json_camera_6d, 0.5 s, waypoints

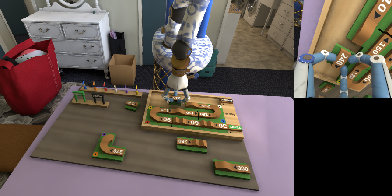R 130 11 821, 0 77 64, -16 63 -76, 28, tips 0 -26 132, 16 12 131, -16 12 131. Base. Camera 594, 0 -76 -65
{"arm": {"position": [0.130, 0.011, 0.821], "rotation": [0.988, 0.101, -0.118, -0.156, 0.634, -0.758], "gripper": 0.028, "thumb": [0.000, -0.026, 0.132], "index": [0.016, 0.012, 0.131], "middle": [-0.016, 0.012, 0.131]}, "base": [0.000, 0.000, 0.000]}

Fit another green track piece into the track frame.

{"arm": {"position": [0.148, 0.014, 0.802], "rotation": [0.987, 0.106, -0.120, -0.160, 0.634, -0.756], "gripper": 0.013, "thumb": [0.000, -0.019, 0.129], "index": [0.014, 0.006, 0.129], "middle": [-0.014, 0.006, 0.128]}, "base": [0.000, 0.000, 0.000]}
